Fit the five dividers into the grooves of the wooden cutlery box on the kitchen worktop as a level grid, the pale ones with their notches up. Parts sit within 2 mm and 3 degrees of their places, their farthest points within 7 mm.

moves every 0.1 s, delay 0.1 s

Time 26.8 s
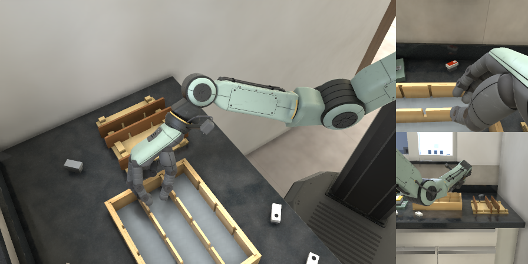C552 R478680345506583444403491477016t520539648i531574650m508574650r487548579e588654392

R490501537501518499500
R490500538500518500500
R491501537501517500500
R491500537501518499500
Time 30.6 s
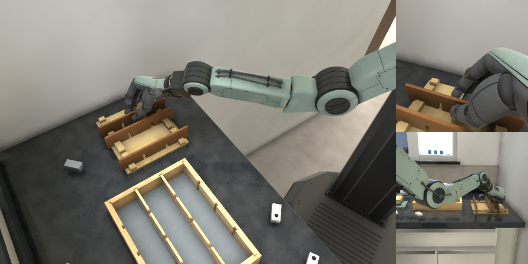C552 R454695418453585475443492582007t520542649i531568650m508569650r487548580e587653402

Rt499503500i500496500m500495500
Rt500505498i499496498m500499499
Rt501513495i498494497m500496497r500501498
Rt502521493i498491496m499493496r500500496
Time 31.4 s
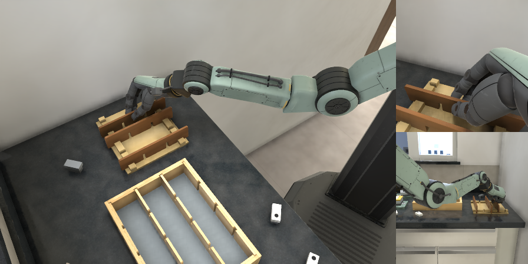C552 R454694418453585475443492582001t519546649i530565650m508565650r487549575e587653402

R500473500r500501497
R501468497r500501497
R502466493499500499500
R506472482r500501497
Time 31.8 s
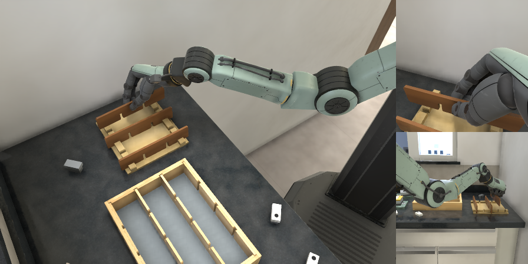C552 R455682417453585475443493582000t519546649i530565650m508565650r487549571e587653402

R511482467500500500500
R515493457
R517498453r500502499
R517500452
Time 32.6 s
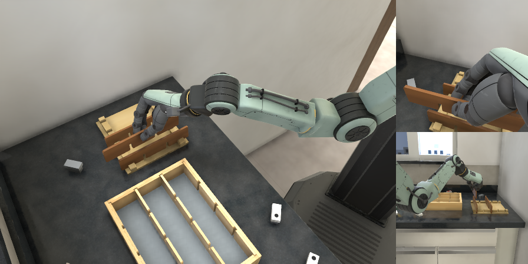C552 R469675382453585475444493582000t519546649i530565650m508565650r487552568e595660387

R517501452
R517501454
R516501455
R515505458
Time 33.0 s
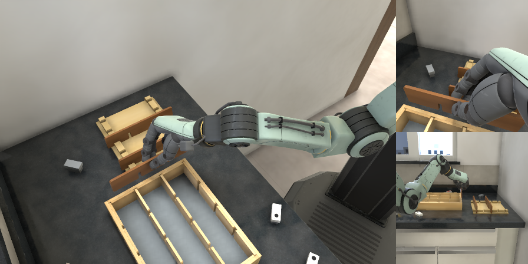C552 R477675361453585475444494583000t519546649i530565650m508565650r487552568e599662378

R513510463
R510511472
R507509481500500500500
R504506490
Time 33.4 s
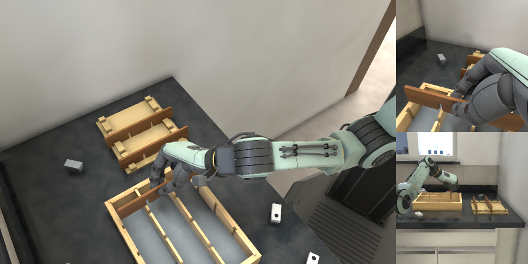C552 R482679347453585475444494583000t519546649i530565650m508565650r487552568e603663371

R501503496
hold
hold
hold
R500501501498500500500
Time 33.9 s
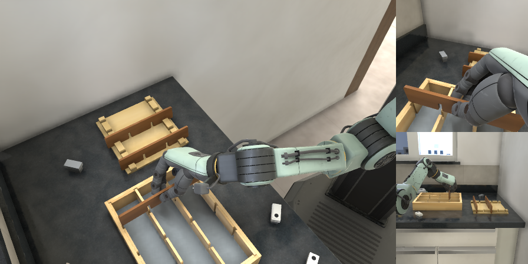C552 R483680345453585475444494583000t519546649i530565650m508565650r487552568e604663370

R500503501497500499500
R500504501
R500504500
R501504500
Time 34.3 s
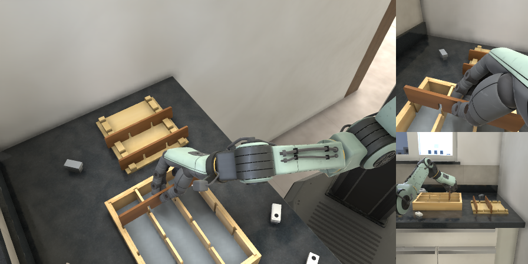C552 R483681345454585473444497583000t519546649i530565650m508565650r487552568e604663371

R501504500
R500505500
R500505500
R500505500
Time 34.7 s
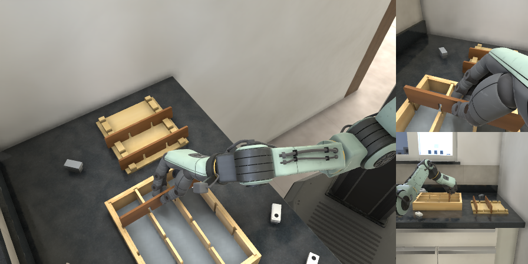C552 R483683345454585473444497583000t519546649i530565650m508565650r487552568e604664371

R500505500
hold
hold
hold
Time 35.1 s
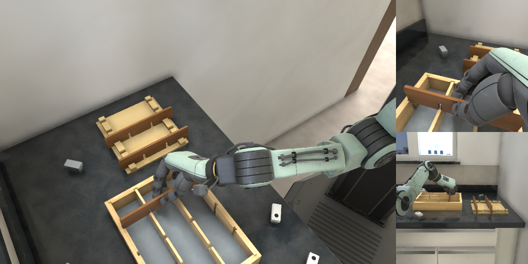C552 R483685345454585473444496583000t519546649i530565650m508565650r487552568e605664371

R501505500t504524490i498487494m499489494
R501510500t504525490i498486494m499488494
R500514500t503526490
R501516500
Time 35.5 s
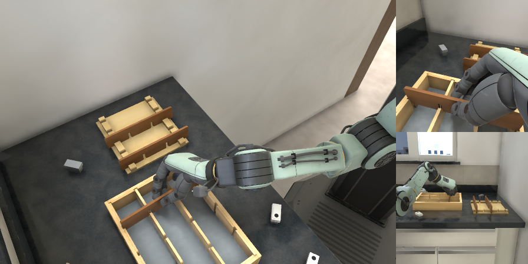C552 R483687345454584473444497583000t520546648i532565650m508565649r487552568e605664371

R502517500
R500516500
R500514500
R500511500
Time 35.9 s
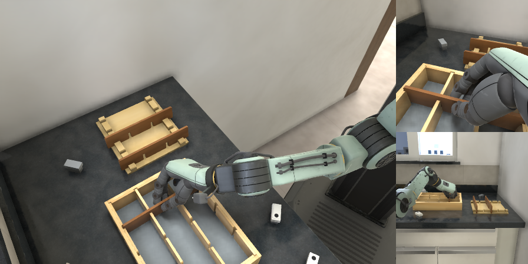C552 R483694345454585473444497583000t520546649i532565650m508565649r487552568e606665372

R500507500
R500507500500500500500
hold
hold
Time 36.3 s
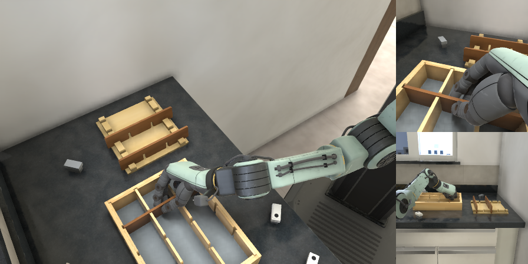C552 R483696345453584472444496583000t520546649i532565650m508565649r487552568e607666372

R500506500t501513495i498493497m500494497
R500505500t499500500i500499500m500499500
R500504499t500499500i500501500m500501500
R500502499
R500500499t500500499i500501500m500501500
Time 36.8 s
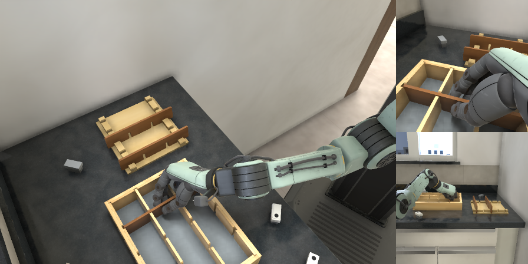C552 R483696345454584473444497583003t520544649i533567651m508567650r487552568e607666372

R500497500t500499500
R500491500t500495500i500505500m499505500r500500501
R500483500t500494500i500508499m500507499r500498505
R499473501t500496500i499506500m500505500r500499506
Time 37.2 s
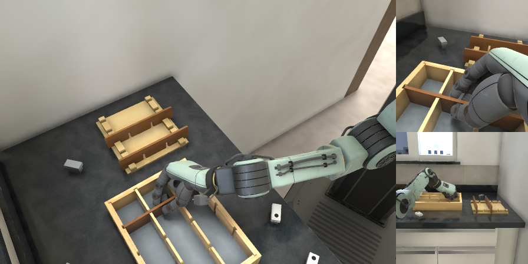C552 R483694345454584473444496583010t520541649i532570650m508570650r487552568e607666372

R498467505r500499506
R493472520i499500500r500499506
R489482536t499501500r500498505
R486492545501500500500
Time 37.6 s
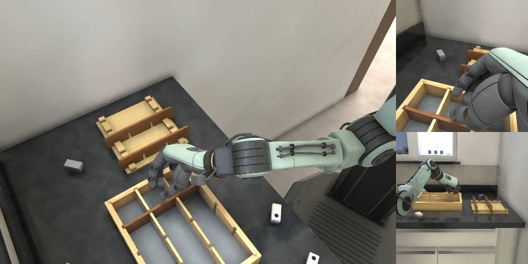C552 R481682351454584473444496583017t520538649i531574650m508574650r487550577e604664373

R484498548r500499502
R484500549501499500500
R485500548
R485499548
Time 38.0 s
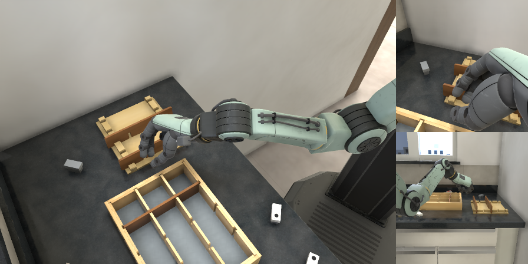C552 R473681372455585473443495582015t519539649i531574650m508574650r487548580e600663381

R485499549501500501500
R486501549
R486502547
R487506543501500500500
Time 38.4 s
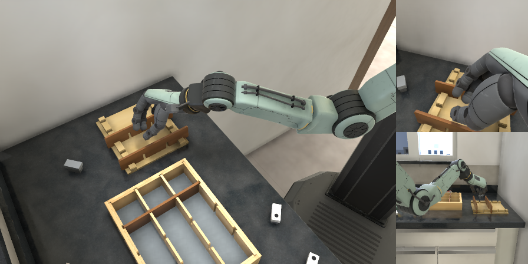C552 R466681394454585474443495582015t519539649i531574650m508574650r487548580e596661390

R489510536
R492511526501500501500
R495509516
R499506506
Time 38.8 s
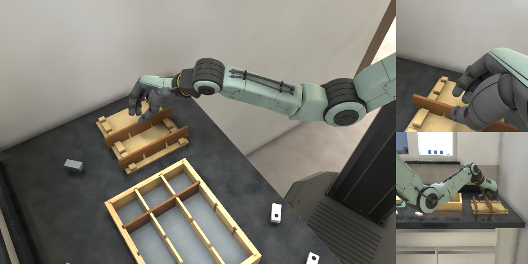C552 R461685408454585474442494582015t519539649i531574650m508574650r487548580e592658397

R500501501
hold
hold
R500505500
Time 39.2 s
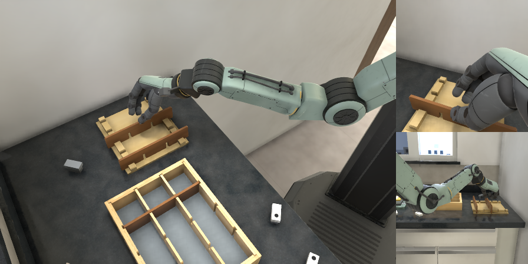C552 R461686409454585475443493582015t519539649i531574650m508574650r487548580e592658398

R500511500
R500515500
R500516499
R501514500
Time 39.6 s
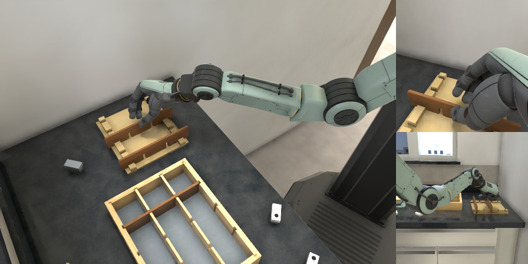C552 R461690409454585475443493582015t519539649i531574650m508574650r487548580e592658398

R501510500
R500506500
hold
R500499500
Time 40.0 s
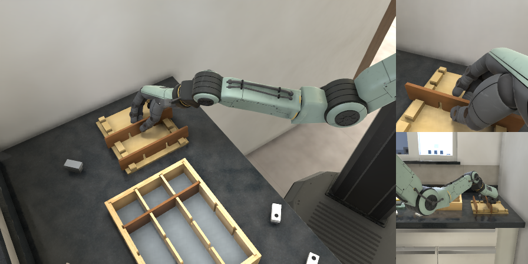C552 R461695409454585475443493582015t519539649i531574650m508574650r487548580e593659398

hold
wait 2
Rt500503500i499496500m500496500
Rt500505500i499495500m500495500
Rt500505500i500494500m500495500
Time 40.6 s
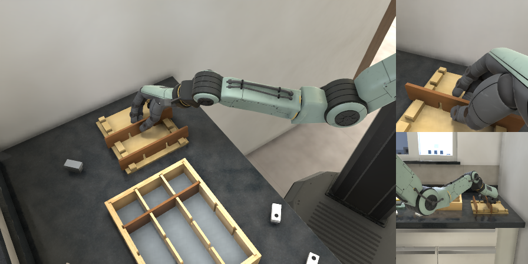C552 R461695409454585475443493582012t519541649i531572650m508572650r487548580e593659398

Rt500505500i500494500m500495500
Rt500504500i500494500m500495500
Rt500499500i500499500m500495500
Rt501505498i499497498m500498498
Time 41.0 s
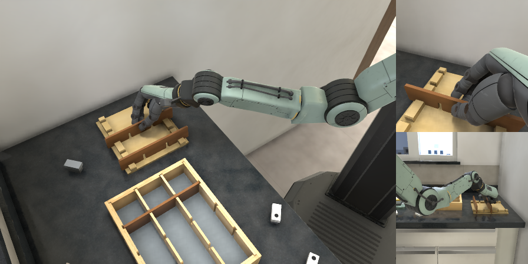C552 R461695409454585475443493582003t519544649i531566651m508567650r487548580e593659398

Rt502514495i499494497m500496497r500500497
Rt502521493i498491497m499493496r500500496
Rt502521493i498490497m499491496
R500495500r500500497
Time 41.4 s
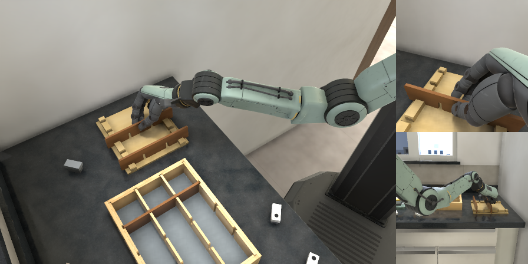C552 R461695409454585475443493582001t520546648i531566650m508566650r487548576e593659398

R500488500i498490496r500500497
R500479500r500500497
R500471500r500501497
R502466496r500501497
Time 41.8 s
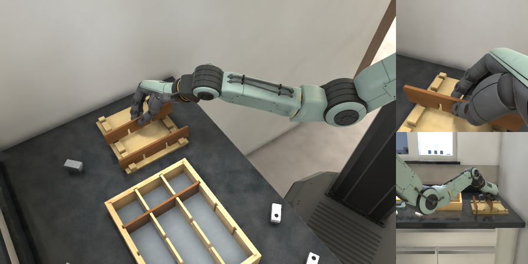C552 R461688409454585475443493582001t519546649i531565650m508566650r487548573e593659398

R505466488
R509473476r500501497
R514486462
R518496453500501499500
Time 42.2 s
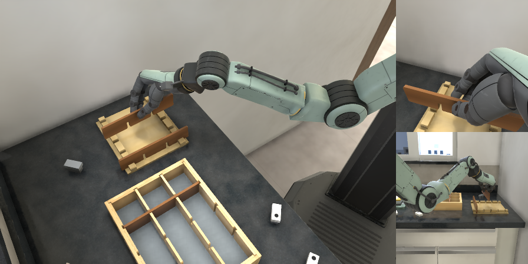C552 R464675402453585475443493582001t519546649i531565650m508566650r487550569e592658396

R519499450r500502499
R519500450
R519501450
R518500450
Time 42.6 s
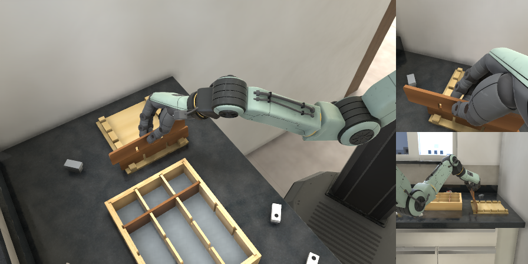C552 R473675380454585475444493582001t519546649i531565650m508566650r487552568e598662386

R519500450
R519500451
R519500451
R519501451
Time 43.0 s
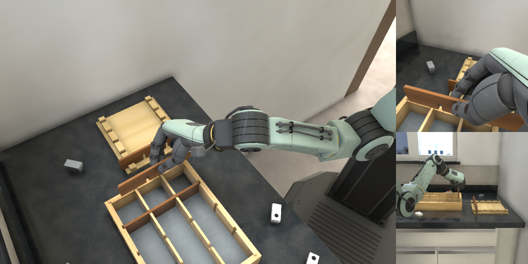C552 R482675358454585475444493582001t519546649i531565650m508566650r487552568e603664377

R519502451
R517504455499500500500
R515508461
R512511469
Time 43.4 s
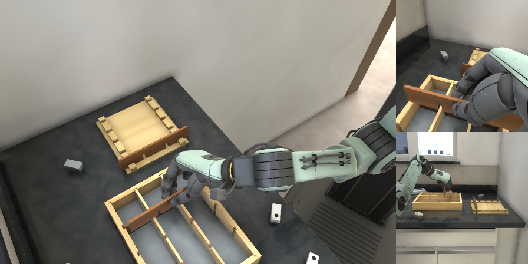C552 R491676338453585475444494583001t519546649i531565650m508566650r487552568e607664368

R508511479500500499500
R504507489
R502502495
hold
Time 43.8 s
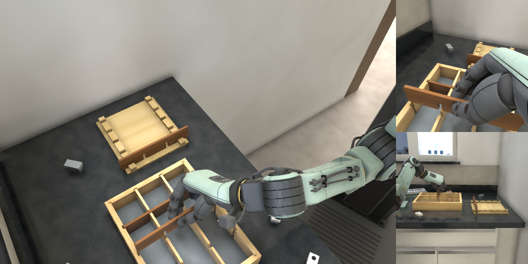C552 R494680329454585475444494583001t519546649i531565650m508566650r487552568e609664364

hold
R500500501
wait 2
R499502501498500500500
R499504502497501499500
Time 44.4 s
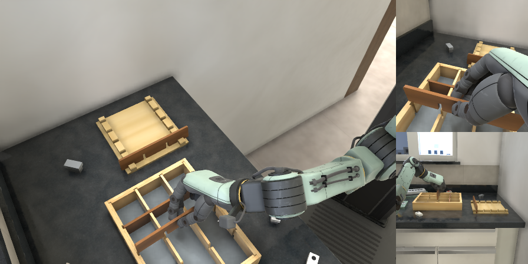C552 R494680329454585475444494583001t519546649i531565650m508566650r487552568e609664364

R499505502498501499500
R500504500499500500500
R501504499
R500504499
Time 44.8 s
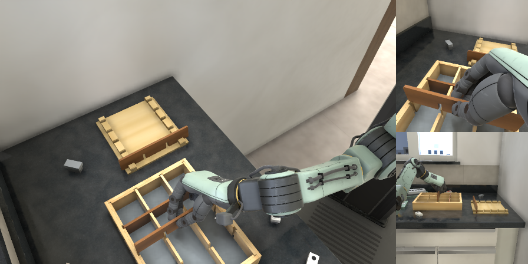C552 R494682330455585473445497583001t519546649i531565650m508566650r487552568e609665365

R500504500
R500504500
R500505500
R500505500
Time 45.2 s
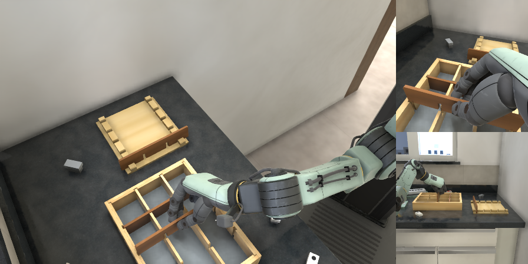C552 R494684330455585473444497583001t519546649i531565650m508566650r487552568e609665365

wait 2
R500501500
hold
R500501500t502523491i497489496m499490495
R500504500t503525490i497488495m499489494
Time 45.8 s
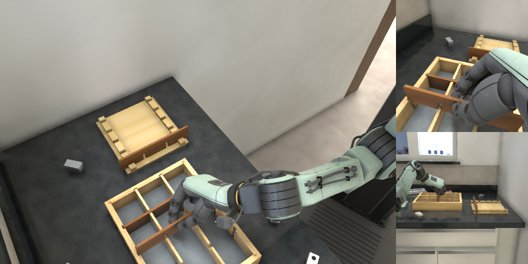C552 R494685330455585472444497583000t519546649i531565650m508566650r487552568e610665365

R500509499501500500500i497487495m499488494
R501513499
R501516500
R502517501
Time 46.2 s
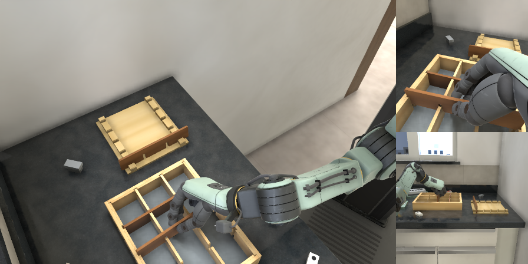C552 R493689329454585473444497583000t519546648i530566650m507566650r487552568e610666365

R501517501
R500515501
R501512500
R501507500
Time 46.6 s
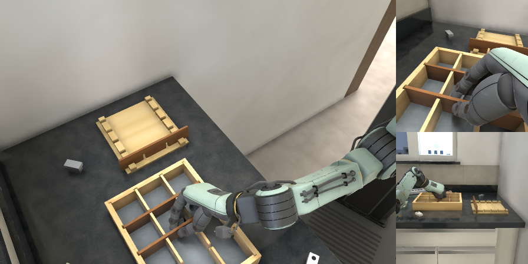C552 R494695330455585473444497583000t519546648i530565650m507566650r487552568e612667366

R500507500
R500507500
hold
Rt502525490
hold
Rt501519493i498490496m500491496
R500506500t500507498i499497499m500497499
R500505500t500499500i500501500m499500500
R500504500m500501500
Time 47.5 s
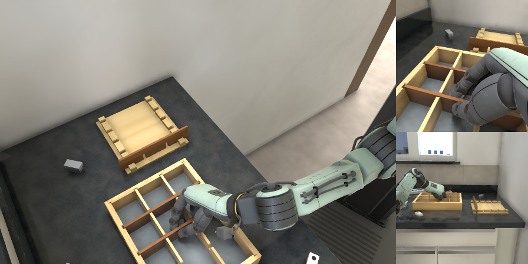C552 R494696330454584473444496583001t519546649i530566650m507566650r487552568e612667366

R500502500t500499500
R500500500i500501500m500501500
R500497500t500498500i500503500m499503500
R500492500t500494499i500509500m500507499r500498503
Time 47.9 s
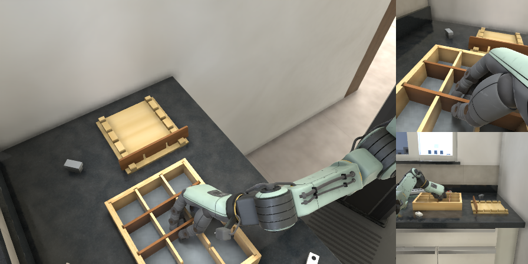C552 R494696330455585473444496583004t519544649i531567650m507567650r487552568e612667366

R500485500t500494500i500506500m501508500r500497507
R500474501t500497500i500503500m501504500r500497508
R499468504m501500500r500499507
R494472518r500500505
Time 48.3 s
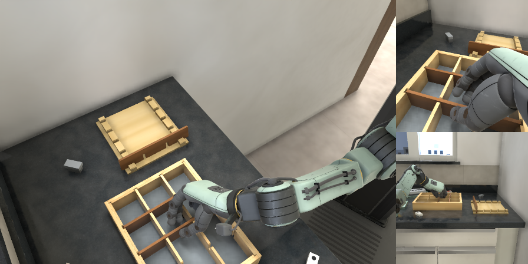C552 R494690330455585473444497583017t519538649i531574650m508575650r487549574e611666365

R490481533r500500503
R487491542501500500500
R486497546
R486500547501499501500
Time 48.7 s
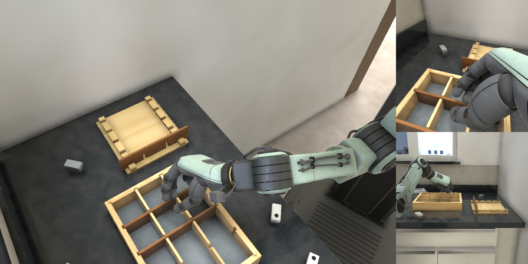C552 R490681342455585474444496583016t519539649i531574650m508574649r487549579e608666370

R486500547
R486500547501500500500
R486500546501500500500
R486501546
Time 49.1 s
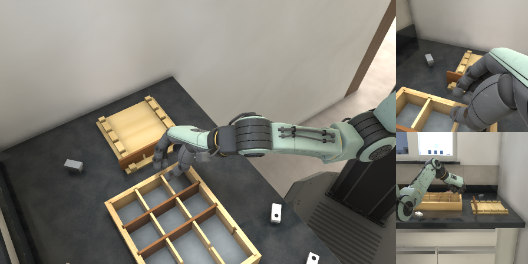C552 R483680363455585474443495582016t519539649i531574650m508574649r487549579e606666379

R487503546501500501500
R488506541
R490510535501500500500
R493511524
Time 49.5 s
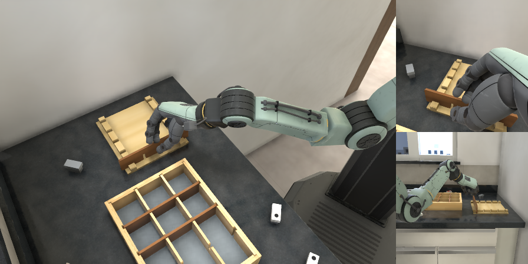C552 R476682383454585475443494582016t519539649i531574650m508574649r487549579e603666387

R496509514
R498505506
R500501502
hold
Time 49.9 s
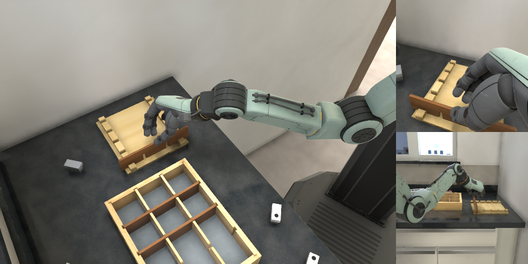C552 R474686390455586475443494582016t519539649i531574650m508574649r487549579e602666390

hold
R500506499
R500511499
R500515499
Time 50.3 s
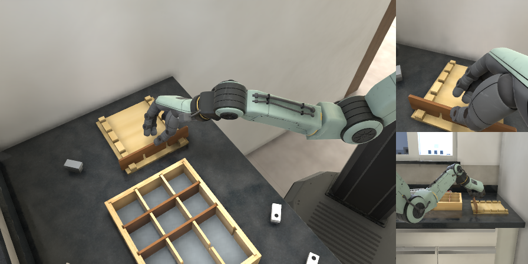C552 R474687391454585475443493582016t519539649i531574650m508574649r487549579e602666390

R500516500
R500514500
R500510500500500501500
R500505500
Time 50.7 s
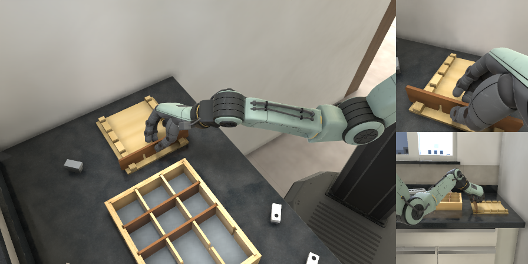C552 R474693390455586475443493582016t519539649i531574650m508574649r487549579e604667390

R501502500
hold
hold
Rt500501500i500497499m500499500
Rt500505500i500494499m500496500
